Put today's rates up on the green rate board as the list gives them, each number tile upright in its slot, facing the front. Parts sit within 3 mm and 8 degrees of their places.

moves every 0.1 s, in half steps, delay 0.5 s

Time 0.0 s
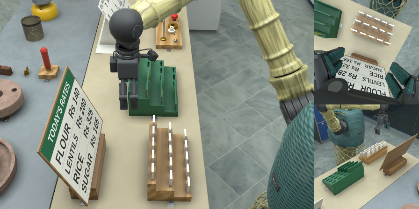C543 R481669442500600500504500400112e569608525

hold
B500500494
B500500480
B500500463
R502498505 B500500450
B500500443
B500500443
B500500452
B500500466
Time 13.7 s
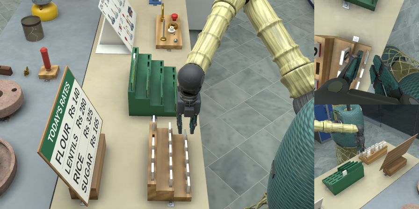C543 R530732467501600500600499499030e587644569

R499540498
R499526498e487512500
R502512499e492510503
hold
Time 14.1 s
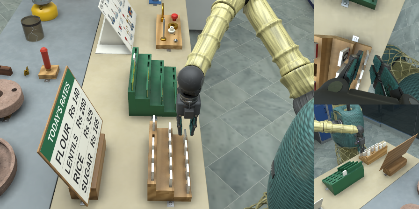C543 R530734467501600500600499499030e586644569

R500500500
R500500500500500500482
hold
hold
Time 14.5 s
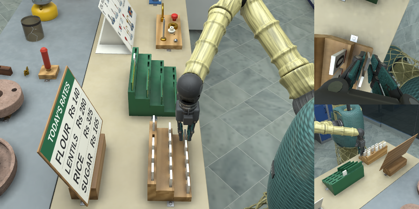C543 R530740467501600500600499499018e583647568

hold
R499496498
R499480498
R498460501
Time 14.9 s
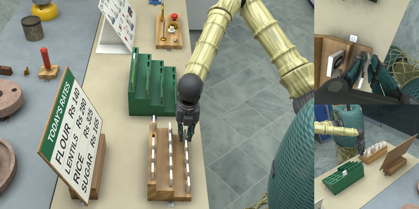C543 R530741467501600499600499499006e583647569

R494442512
R485432529e538494516
R471434555e544506527
R462440575e547512532
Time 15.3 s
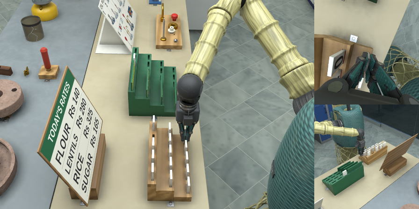C543 R530738467501600499600499499006e584646568

R457448586e544514531
R454456588e538516526
R451458591e531516521
R452460592e527516519
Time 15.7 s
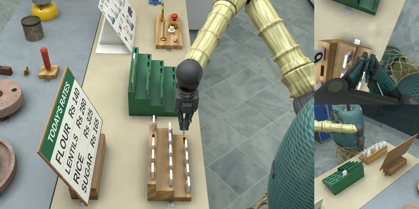C543 R526725474501600499600499499006e592644572

R452460592e522512516
R451460591e514510512
R451460591e512508509
R451462591e506506505
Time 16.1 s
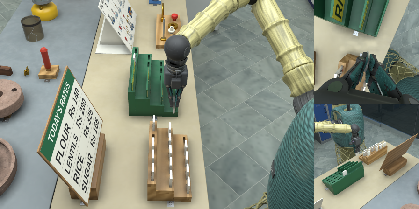C543 R516714493501600499600499499006e601648579

R452462592e502504503
R451460591e497500500
R451460591e492498496
R451462591e488498494
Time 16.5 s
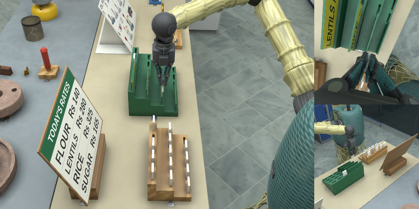C543 R506705514501600499600499499006e605651582

R451462591e484496492
R451466591e480496490
R451484593e475502491
R451510588e475510494
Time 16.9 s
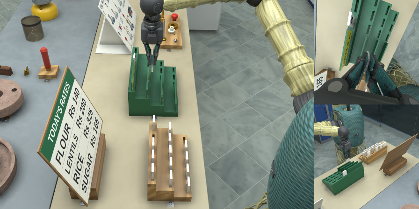C543 R494695537501600499600499499006e605652582

R463542566e481520502
R476564544e489526509
R487566523e499526511
R493558508501500502500
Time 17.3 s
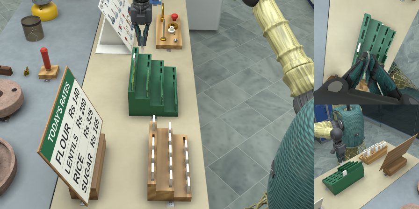C543 R485689555501600499600499499006e600652580

R498540501
R500524497
R500510497
hold
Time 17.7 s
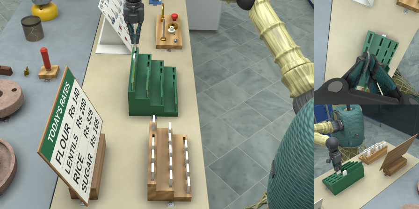C543 R479701566501600500600499499006e597656581

hold
R500506500
R500514500
R500522497
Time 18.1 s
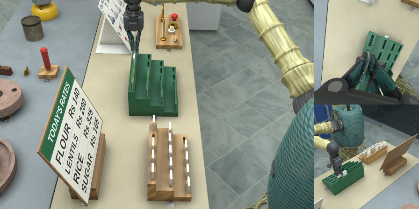C543 R479707566500600500600500499006e597658582

R500524497
R502520499
R502514499
hold
R499500498
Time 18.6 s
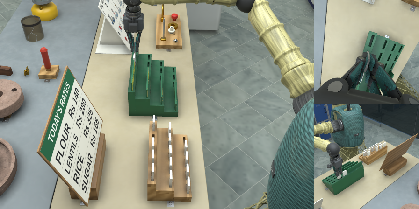C543 R479710567500600500600500499006e597659583

hold
hold
R502500499500500500524
hold
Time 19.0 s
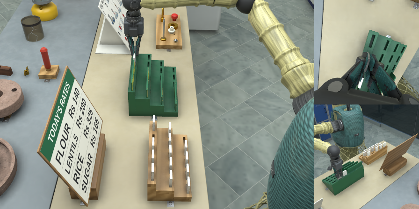C543 R479714567500600500600500499006e598660583

hold
R499498498
R499496498
R500480497e500502500
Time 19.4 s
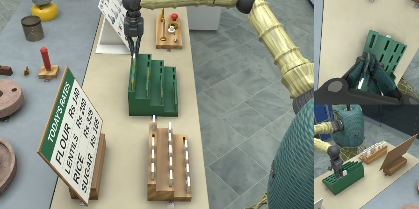C543 R479714567500600500600500499011e597660583

R502462499
R502442496
R503424490
R509416475
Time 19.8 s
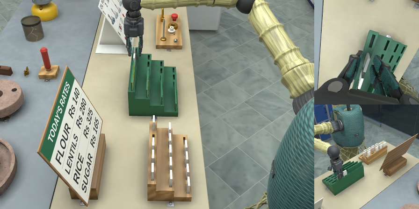C543 R478714567500600500600500499030e597660583

R516420458e503470488
R523456432e508482494
R530494414e513490500
R535516408e512494503
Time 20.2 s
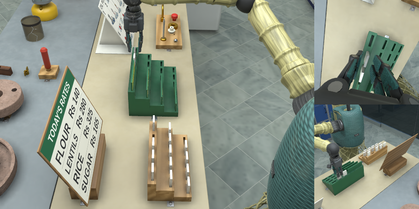C543 R479704566500600500600500499030e597656581

R534524406e510496503
R535526405e504498499
R535528405e500496497
R534528406e496494495
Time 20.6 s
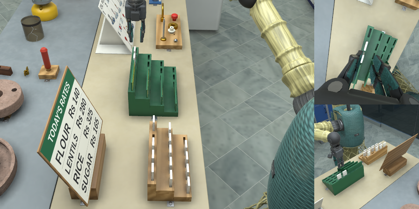C543 R483691555500600500600500499030e599652580

R534526406e492492493
R535528405e490490490
R534528406e486488488
R534528406e482488486
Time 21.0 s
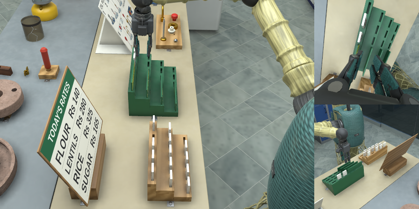C543 R492697531500600501600500499030e601650580

R534526403e478486481
R535526405e476486478
R534528406e472484476
R534530406e466482473
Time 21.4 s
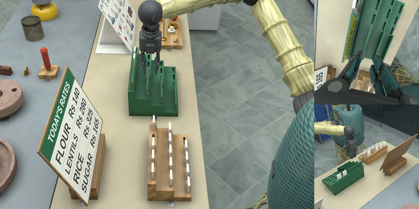C543 R498702513500600501600500499030e599648577

R534532406e464482470
R529534417e464486470
R526536429e466492473
R520538447
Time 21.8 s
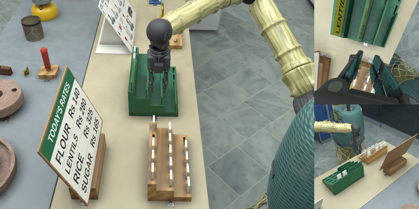C543 R506708493500600500600500499030e594644573

R512538466
R505530481
R502520493
R502512499
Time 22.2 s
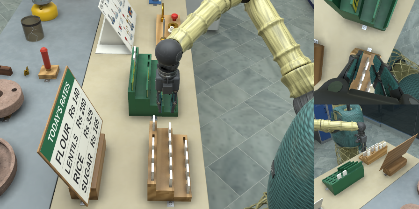C543 R513716472500600500600500499030e586640566

hold
hold
hold
hold
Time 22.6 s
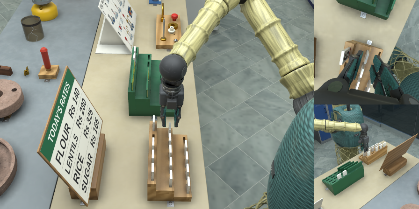C543 R515722467501600500600499499030e582640564

hold
hold
R500500500
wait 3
R499522498500500500494
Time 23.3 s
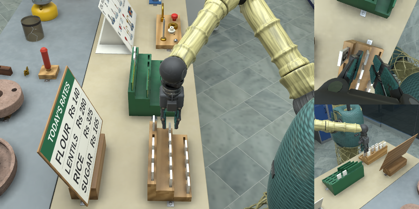C543 R515723467501600499600499499030e582641564

R499540498500500500488e484518502
R499540498
R500526500
R502512499
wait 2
R500500500500500500482
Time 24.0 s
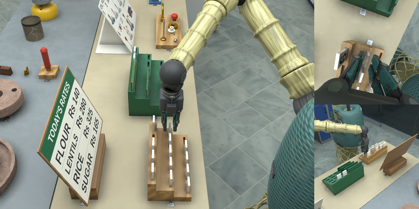C543 R515729467501600499600499499018e580643564

hold
hold
hold
R502496499
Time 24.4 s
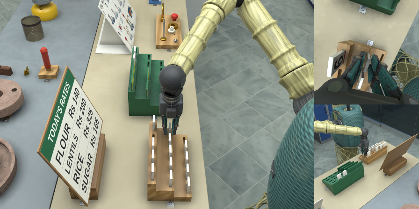C543 R515732467501600500600499499018e579644564

R502480499
R498462501
R497444510e521488504
R493430523e529490511
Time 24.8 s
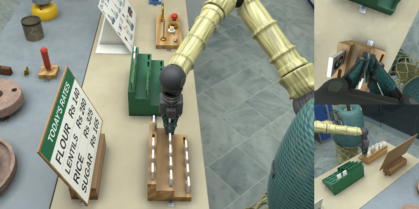C543 R515732467501600500600499499006e579644564

R485430549e539496521
R476438571e542504528
R472452585e540512532
R469462592e537516532
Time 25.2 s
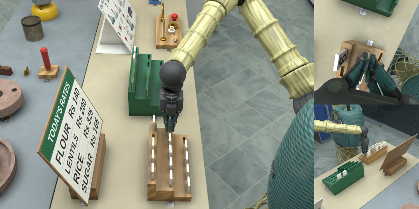C543 R515724468500600499600500499006e582642565

R469470594e535520529
R469472597e532520526
R469474597e527518522
R469474597e523516520
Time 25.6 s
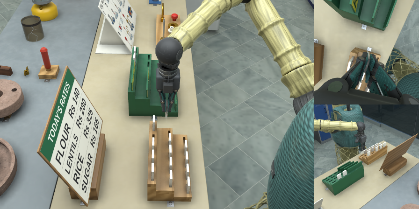C543 R510710483501600499600499499006e592642571

R469474597e521514517
R467472596e515512513
R467472596e512510509
R466472597e508508507
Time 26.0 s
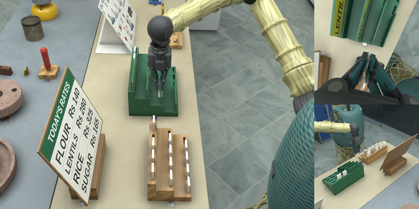C543 R503704504501600499600499499006e599647577

R469472597e504508505
R469474597e500504503
R467474596e496504501
R467474596e492502499
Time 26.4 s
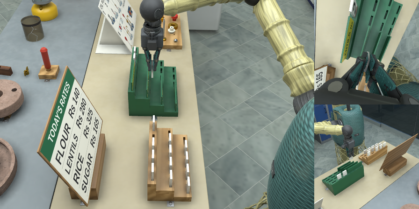C543 R495697529501600499600499499006e603650580

R466476597e486502495
R466482597e482502493
R468506593e482510496
R470530586e483518501
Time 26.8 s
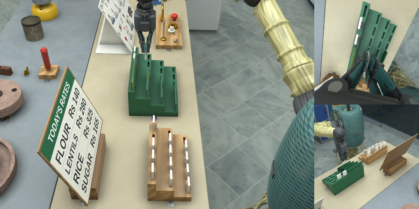C543 R489691548501600499600499499006e603652581

R476554564e488524507
R485568539e496526511
R493566518e501526512
R496554505
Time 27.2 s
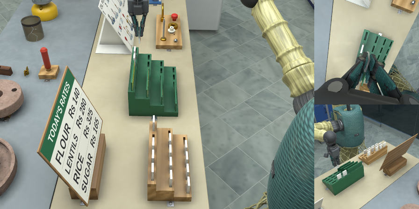C543 R482689570501600499600499499006e600653581

R498536501
R499522498
R500510497
hold
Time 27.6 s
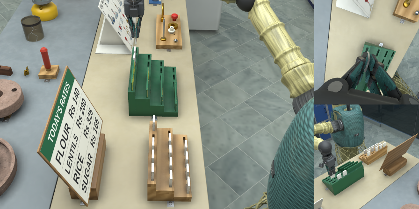C543 R479702580501600500600499499006e598659582

hold
hold
hold
hold
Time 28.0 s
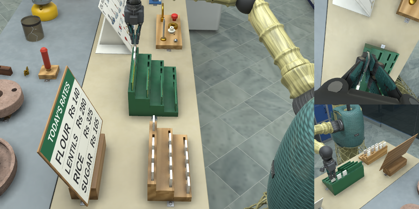C543 R479708580501600500600499499006e598661583

R500496497
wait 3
R502506499
R502512499
R500518500
R499522498
R500520497
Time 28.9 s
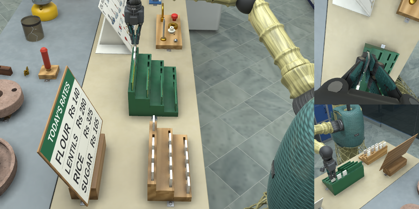C543 R479708580501600500600499499006e598660583

R500518497
hold
R500500497
hold
